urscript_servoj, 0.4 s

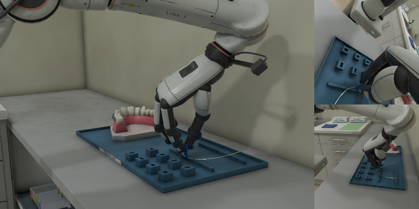R joints 13 43 60 -35 140 129, 633 -62 911, 16 25 -95, -93 36 -6, 0, tips 22 55 177, 30 77 178, 6 76 178, -18 74 173, -39 76 156. Torso joints 406. Base. Camera 154 -773 1159, 49 85 -19, 86 -51 -2
servoj([0.2320, 0.7509, 1.0419, -0.6082, 2.4446, 2.2516])
rq_move(255)
set_thumb([0.022, 0.055, 0.177])
set_index([0.030, 0.077, 0.178])
set_middle([0.006, 0.076, 0.178])
set_ring([-0.018, 0.074, 0.173])
set_little([-0.039, 0.076, 0.156])
set_torso([0.406])
set_base([0.000, 0.000, 0.0000])

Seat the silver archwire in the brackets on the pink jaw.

servoj([0.2316, 0.7495, 1.0335, -0.6203, 2.4625, 2.2418])
set_thumb([0.022, 0.060, 0.175])
set_index([0.030, 0.073, 0.177])
set_middle([0.006, 0.076, 0.177])
set_ring([-0.017, 0.071, 0.173])
set_little([-0.039, 0.075, 0.155])
